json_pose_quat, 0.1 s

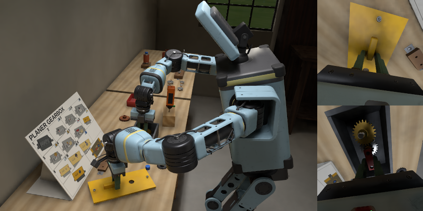R 472 26 83, 1 0 -100, -100 2 -1, 19. L 512 341 25, 0 0 -100, 54 -84 0, 30. Base. Camera 231 1200 815, 13 -89 -44, -99 -16 4
{"right": {"position": [0.472, 0.026, 0.083], "rotation": [0.002, -0.701, 0.713, -0.001], "gripper": 0.019}, "left": {"position": [0.512, 0.341, 0.025], "rotation": [0.002, 0.960, 0.279, 0.001], "gripper": 0.030}, "base": [0.000, 0.000, 0.000]}

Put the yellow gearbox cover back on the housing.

{"right": {"position": [0.472, 0.026, 0.074], "rotation": [0.002, -0.701, 0.713, -0.002], "gripper": 0.000}, "left": {"rotation": [0.002, 0.960, 0.279, 0.002], "gripper": 0.000}}
